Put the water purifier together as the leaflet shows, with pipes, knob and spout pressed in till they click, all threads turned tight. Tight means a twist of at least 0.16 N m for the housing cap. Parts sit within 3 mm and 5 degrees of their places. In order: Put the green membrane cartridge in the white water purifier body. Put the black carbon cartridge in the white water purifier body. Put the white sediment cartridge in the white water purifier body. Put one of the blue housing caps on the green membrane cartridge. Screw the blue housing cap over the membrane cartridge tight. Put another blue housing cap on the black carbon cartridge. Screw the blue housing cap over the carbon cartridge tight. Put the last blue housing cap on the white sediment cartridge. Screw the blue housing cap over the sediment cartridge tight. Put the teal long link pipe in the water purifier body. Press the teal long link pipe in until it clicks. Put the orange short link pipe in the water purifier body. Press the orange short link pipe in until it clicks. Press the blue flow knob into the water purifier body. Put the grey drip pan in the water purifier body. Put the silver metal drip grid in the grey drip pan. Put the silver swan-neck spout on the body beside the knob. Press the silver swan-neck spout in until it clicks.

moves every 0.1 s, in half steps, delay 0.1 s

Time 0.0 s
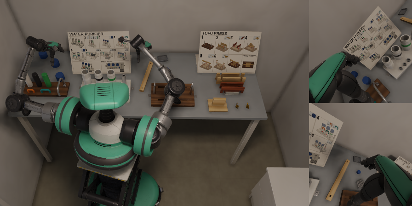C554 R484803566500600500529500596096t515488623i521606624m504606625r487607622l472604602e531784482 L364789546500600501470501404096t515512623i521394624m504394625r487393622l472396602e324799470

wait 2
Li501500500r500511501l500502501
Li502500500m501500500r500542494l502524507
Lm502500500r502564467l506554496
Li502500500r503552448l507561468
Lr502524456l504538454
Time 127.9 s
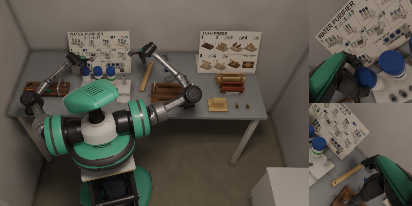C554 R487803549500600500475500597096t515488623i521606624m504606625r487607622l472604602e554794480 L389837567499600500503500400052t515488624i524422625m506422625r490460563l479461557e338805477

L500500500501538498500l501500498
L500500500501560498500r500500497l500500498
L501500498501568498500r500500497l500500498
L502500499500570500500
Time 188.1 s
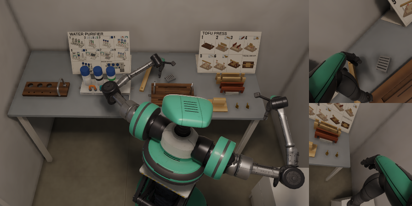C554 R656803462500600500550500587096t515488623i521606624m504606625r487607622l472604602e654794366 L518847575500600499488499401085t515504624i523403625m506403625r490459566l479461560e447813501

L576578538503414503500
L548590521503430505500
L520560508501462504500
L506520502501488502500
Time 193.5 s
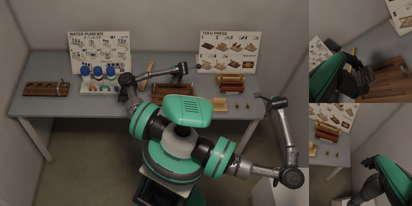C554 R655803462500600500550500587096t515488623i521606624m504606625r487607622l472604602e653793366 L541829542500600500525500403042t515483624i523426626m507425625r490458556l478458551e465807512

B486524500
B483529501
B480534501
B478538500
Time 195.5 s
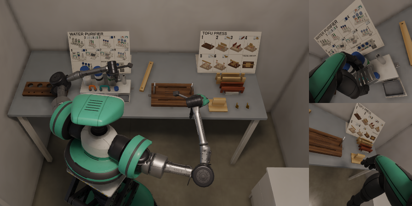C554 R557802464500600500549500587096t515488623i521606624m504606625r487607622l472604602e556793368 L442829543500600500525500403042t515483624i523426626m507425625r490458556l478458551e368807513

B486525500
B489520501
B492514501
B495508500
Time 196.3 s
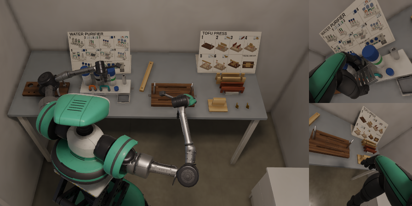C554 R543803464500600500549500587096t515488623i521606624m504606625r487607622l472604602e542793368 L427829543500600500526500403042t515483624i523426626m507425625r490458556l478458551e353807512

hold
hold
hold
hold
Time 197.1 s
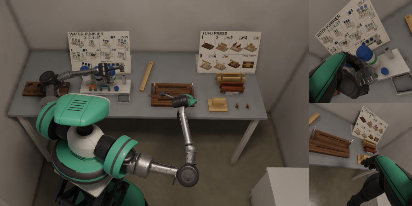C554 R543803464500600500549500587096t515488623i521606624m504606625r487607622l472604602e542794368 L434833541500600500521500402042t515483624i523426626m507425625r490458556l478458551e356806514

L570582484500520500500e541530504
L559588485501520498500e532534499
L541598488501520498500e516538496
L527596494501518498500
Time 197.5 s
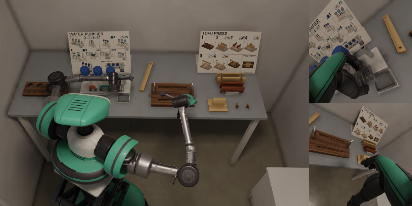C554 R543803464500600500549500587096t515488623i521606624m504606625r487607622l472604602e542793368 L448849538499600500507500400042t515483624i523426626m507425625r490458556l478458551e365810515

L511566497500512500500
L505526497
L501502498
L498500499501500498500
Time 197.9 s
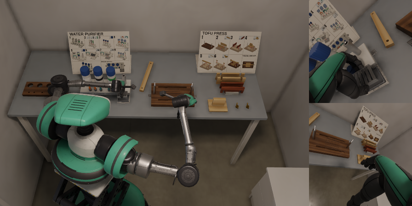C554 R543803464500600500549500587096t515488623i521606624m504606625r487607622l472604602e542794368 L452862537499600500498500400042t515483624i523426626m507425625r490458556l478458551e366815514

hold
L500500500
L502510501508500502500
L503526503525498508500
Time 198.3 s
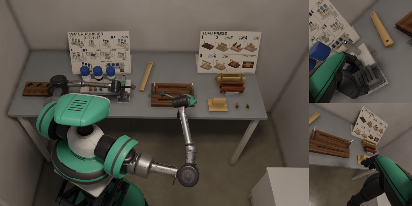C554 R543803464500600500549500587096t515488623i521606624m504606625r487607622l472604602e542794368 L452862537500600500498500400042t515483624i523426626m507425625r490458556l478458551e366815514

L502536501529496509500
L502534499517498505500
L503522497t502486498m499506499r500499500
L509510492
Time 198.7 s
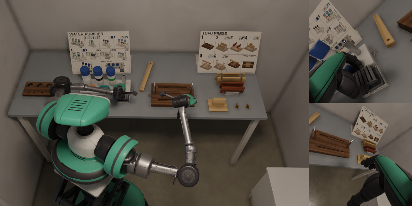C554 R543803464500600500549500587096t515488623i521606624m504606625r487607622l472604602e542794368 L452868538496599514499514401042t515483624i523426626m507425625r490458556l478458551e369818514

L507504490501500496500
L502504494500500492500
L496508499499500489500
L494510506499500491500
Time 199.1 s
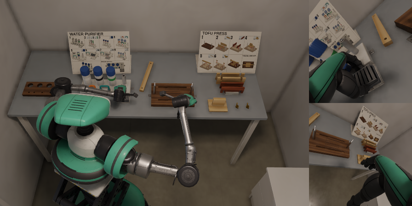C554 R543803464500600500549500587096t515488623i521606624m504606625r487607622l472604602e542794368 L453870536498599515499515401042t516483624i523425626m506425626r490457556l478458551e369819513

L494508506500500494500
hold
Lt500486498
hold
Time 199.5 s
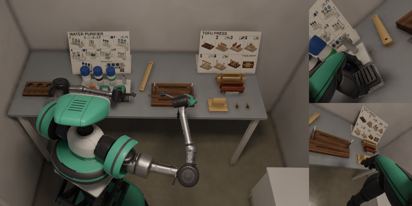C554 R543803464500600500549500587096t515488623i521606624m504606625r487607622l472604602e542794368 L453871537503599514500514401042t516483624i523425626m506426626r490457556l478458551e367820513

hold
L500504500t500493499i500504499m500503499
L500506500t501500500i500500501m500500501
Lt500501500i500499500m500499500
Lt500501500i500498500m500498500
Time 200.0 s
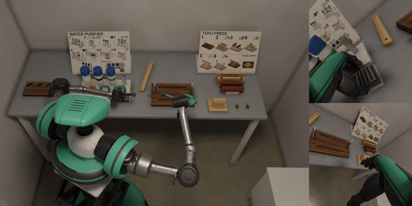C554 R543803464500600500549500587096t515488623i521606624m504606625r487607622l472604602e542794368 L453871537503599514500514401044t516484624i523425626m506426626r490457556l478458551e367820513

L498504501t500502500i500497500m500497500
L498498501t500502500i500496500m500496500
L498474501499504502500t500506500i500491500m500490500r500502503l500501503e494482505
L491444503499510502500i500490499m500489500r500503504e481468507
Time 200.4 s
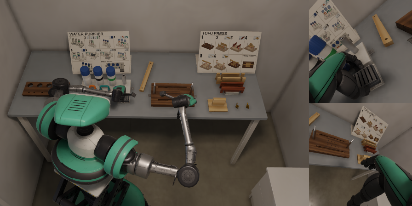C554 R543803464500600500549500587096t515488623i521606624m504606625r487607622l472604602e542794368 L453871537502599514500514401048t516486624i523423626m506424625r490457556l478458551e367820513

L462416507499526502500t499503500i500494499m500494500r500502507l501502506e435450499
L428408509497542503500t499500500i500500499m501500500
L395414514496556505500i500502500m500502500r500500504l500500503
L378434517494562505500t500499500r500500502l500500502
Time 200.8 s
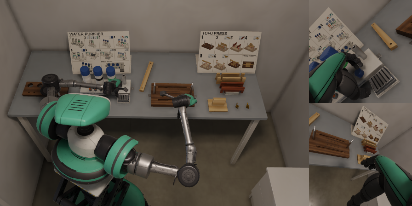C554 R543803464500600500549500587096t515488623i521606624m504606625r487607622l472604602e542793368 L444855539503599513479513403059t515490624i523416625m506416625r490459563l479461557e355811512

L367450518494562505500m500501500r500500502l500500502
L365458517494558505500r500500502
L365464517496554505500
L365464517494552505500
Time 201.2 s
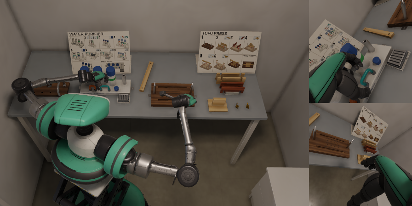C554 R543803464500600500549500587096t515488623i521606624m504606625r487607622l472604602e542793368 L418845542504600508442509419058t515490624i523417625m506417625r490460566l478461559e323800494

L364464519495552503500
L364462519495552503500e458482418
L364462519495552503500e473496439
L364462519495554503500e486502464
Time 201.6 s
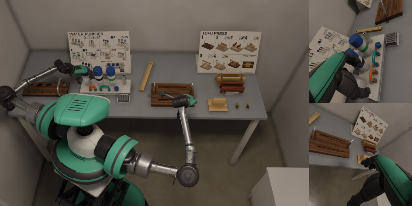C554 R543803464500600500549500587096t515488623i521606624m504606625r487607622l472604602e542793368 L391838545503600505418505444058t515490624i523417625m506417625r490460566l478461559e309793474

L364466519495558503500e495502488
L364472519495562503500e505508516
L369488518494562505500
L380508516494556505500
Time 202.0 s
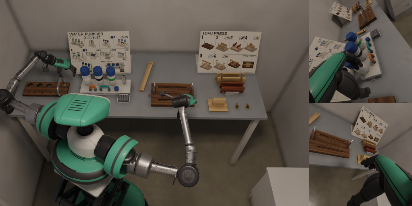C554 R543802464500600500549500587096t515488623i521606624m504606625r487607622l472604602e542794368 L364832549502600502402503480058t515490624i523417625m506417625r490460566l478461559e307794470

L424514510495538503500
L469508505
L496502501
hold
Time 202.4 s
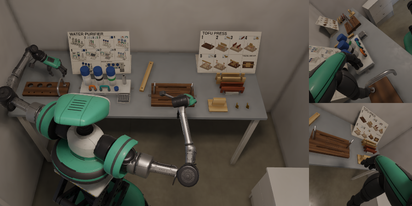C554 R543803464500600500549500587096t515488623i521606624m504606625r487607622l472604602e542793368 L350834551501600500400501501058t515490624i523417625m506417625r490460566l478461559e310794475

hold
L495522496501498502500t500494500i500506500m500506500
L491544495505498504500t500489500i500512500m500511500
L494552494t500488500i500512500m500512500
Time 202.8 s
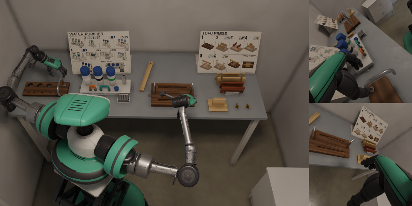C554 R543803464500600500549500587096t515488623i521606624m504606625r487607622l472604602e542793368 L350836551499600501400499500052t515487624i523420625m506420625r490460566l478461559e309794475

L497544497t500489500i500510500m500507500
L501536498t500497500i500504500m500505500
L500528500t500497500i500503500m500504500
L500516500t500499500i500501500m500502500
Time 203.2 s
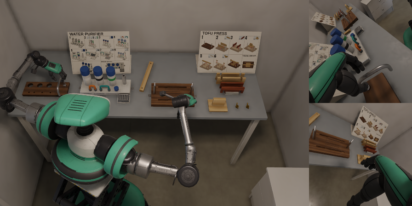C554 R543803464500600500549500587096t515488623i521606624m504606625r487607622l472604602e542793368 L349845550499600502400499500030t515476624i523431625m506430625r490460566l478461559e309794473

Lt500494499i500503500m500503499r500500499l501500499
Lt500499500i500499500m500501500r500501500l501500500
Lt500495499i500502500m500503499r500500499
Lt500501500i500499500m500499500r500500501
Lt500496500i500504500m500505500
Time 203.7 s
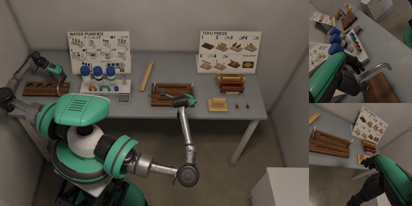C554 R543803464500600500549500587096t515488623i521606624m504606625r487607622l472604602e542793368 L349846550499600502400499500023t515472624i523433625m506434625r490460566l479461559e309794473

Li500504500
hold
Lt500497500i500504500m500505500
Lt500497500i500504500m500505500
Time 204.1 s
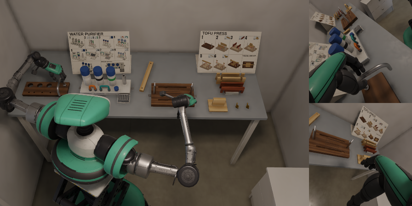C554 R543803464500600500549500587096t515488623i521606624m504606625r487607622l472604602e542793368 L349846550499600502400499500016t515469624i523437625m506438625r490460566l479461559e309794473

Lt500497500i500504500m500505500
Lt500497500i500505500m500505500
Lt500501500i500505500m499500500
Li500505500m500499500
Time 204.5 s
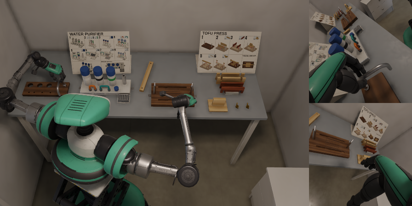C554 R543803464500600500549500587096t515488623i521606624m504606625r487607622l472604602e542793368 L349846550499600502400499500010t515467624i524442625m506443626r490460566l479461559e309794473

Lt500496499i500501499m500502499
Lt500489497i499502498m500506498r500500498l500500499
Lt501484496i499504498m500508497r500500497l500500497
L500480500t501485495i499506498
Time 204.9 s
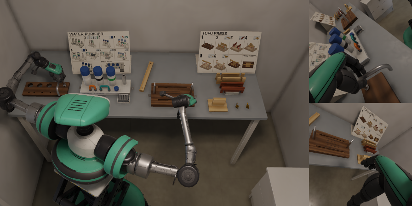C554 R543803464500600500549500587096t515488623i521606624m504606625r487607622l472604602e542793368 L349846550499600502400499500008t515467624i524443625m506444625r490460565l479461559e309794473

L502448499r500500497
L523420492m499508497r500500497l500500498
L556412480t501487496m499508496l501499498
L588418471r500500497l501499498
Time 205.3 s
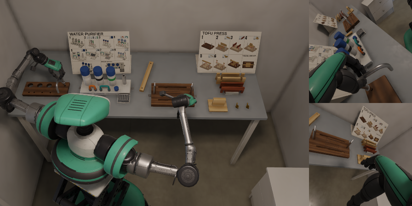C554 R543803464500600500549500587096t515488623i521606624m504606625r487607622l472604602e542793368 L352836549499600502400499500007t515465624i524443625m507444626r490460562l479460555e308794472

L607428466498500501500r500500497l500499498
L614436464
L616442464r500499497l500500498
L616444469
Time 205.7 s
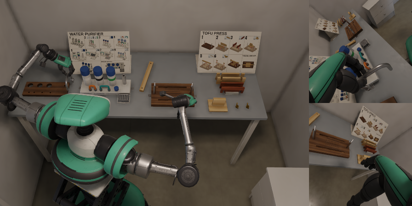C554 R543803464500600500549500587096t515488623i521606624m504606625r487607622l472604602e542793368 L373821543498600501400498500007t516466624i524443625m507444625r491460559l479459553e310793475

L618444476
L620444484r499499499l500499499
L621444495
L619442507e572492585
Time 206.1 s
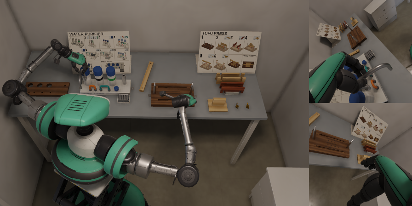C554 R543803464500600500549500587096t515488623i521606624m504606625r487607622l472604602e542793368 L397810538498600501400498500007t516466624i524443625m507444625r490459557l479459552e317794487

L620442518r500498499e587482583
L617442528501502498500
L617446536
L616452544
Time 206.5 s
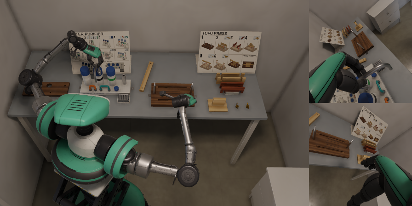C554 R543803464500600500549500587096t515488623i521606624m504606625r487607622l472604602e542793368 L421799542499600500400499501007t516466624i524443625m507444625r490457556l478458551e334791504

L616464550501500498500
L612494551e608478535
L603536546501500498500e587496523
L579582537e552520514
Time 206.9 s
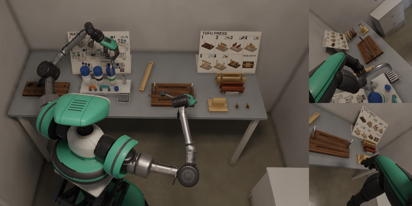C554 R543803464500600500549500587096t515488623i521606624m504606625r487607622l472604602e542793368 L444794551499600500400499502007t516466624i524443625m507444625r490457556l478458551e358786514

L547610525501500498500e515542507
L517604514e494544505
L503560505e489528501
Le494506500
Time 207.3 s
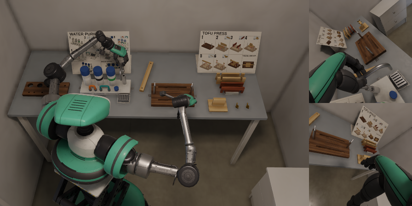C554 R543803464500600500549500587096t515488623i521606624m504606625r487607622l472604602e542794368 L453813555499600500400499502007t516466624i524443625m507444625r490457556l478458551e365792516

hold
hold
L499516504500502500500
L500528508499502502500
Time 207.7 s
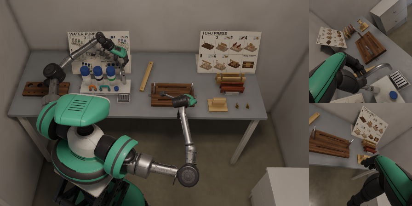C554 R543803464500600500549500587096t515488623i521606624m504606625r487607622l472604602e542794368 L453813555500600500400500502007t516466624i524443625m507444625r490457556l478458551e364793516

L500526506
L501508502499502502500
hold
hold
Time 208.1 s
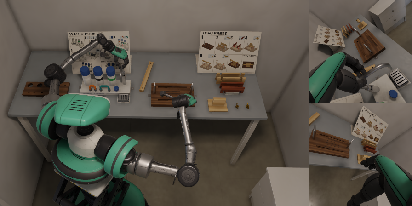C554 R543803464500600500549500587096t515488623i521606624m504606625r487607622l472604602e542794368 L453818557498600500400498503007t516466624i524443625m507444625r490457556l478458551e365794516

hold
L498508499
L498518499
L499526498
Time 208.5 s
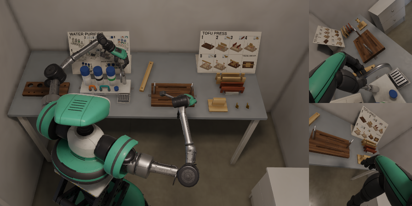C554 R543803464500600500549500587096t515488623i521606624m504606625r487607622l472604602e542794368 L453818556498600500400498503007t516466624i524443625m507444625r490457556l478458551e365794516

L501526498
L500518500
hold
hold
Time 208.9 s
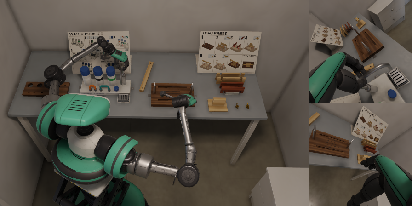C554 R543803464500600500549500587096t515488623i521606624m504606625r487607622l472604602e542794368 L453823556498600500400498503007t516466624i524443625m507444625r490457556l478458551e364797516

hold
L501500498t501493498i499503499m499504498
Lt501500500i500501500m500501500
Lt500501500i500499500m500499500
Lt500501500i500498500m500498500
Lt499502500i500497500m500497500
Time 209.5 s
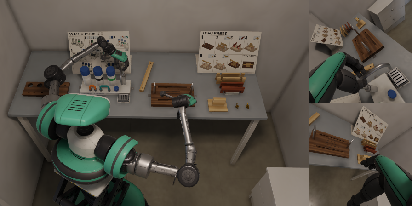C554 R543803464500600500549500587096t515488623i521606624m504606625r487607622l472604602e542794368 L453823556498600500400498503010t516468624i524443625m507444626r490457556l478458551e364797516

L498498499t499502500i500497500m500497500
L498488493501498498500i500497500m500497500
L496478486499496496500t499500500m500496500r500501502l500502504
L495480488i500498500r500502506l500501503
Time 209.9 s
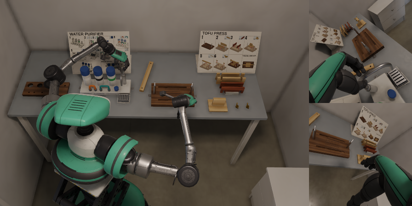C554 R543803464500600500549500587096t515488623i521606624m504606625r487607622l472604602e542794368 L453822556499600500400499503015t515470624i524439625m507440626r490457556l478458551e363797516

L497492495501498498500r500502504l501502506
Lr500502506l501501504
Lr500501505l501501504
Ll500500502
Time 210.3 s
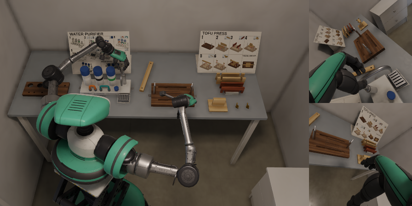C554 R543803464500600500549500587096t515488623i521606624m504606625r487607622l472604602e542794368 L453820554501600500400501501017t515469624i524438625m507437626r490459561l479461557e361796515

Lt500494500i500505500m500506500r500500503l500500502
hold
Li500505500m500506500
Lt500495500i500505500m500506500
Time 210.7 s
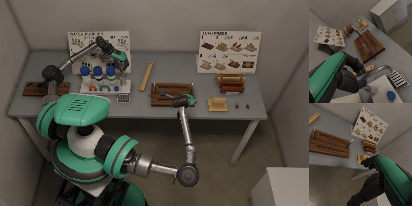C554 R543803464500600500549500587096t515488623i521606624m504606625r487607622l472604602e542794368 L453820554500600500400500501009t515465625i524441625m507441626r490460566l479461559e361796515

Lt500495500i500505500m500506500
Lt500495500i500506500m500506500
Lt500498500i500503500m500502500
Lt501490497i499505498m499506497r500500499l500500499
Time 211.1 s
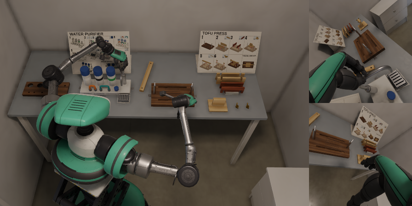C554 R543803464500600500549500587096t515488623i521606624m504606625r487607622l472604602e542794368 L453820554500600500400500501000t515460625i524447626m507448626r490460566l479461560e361796515

Lt502478491i497510496m499511494r500500497l500500497
L500502500t504468483i496515492m498516490l501500497
Lt503476488i497512495m498512493r500500497l501499497
Lt501485494i499508497m498507496r500500497l501499497
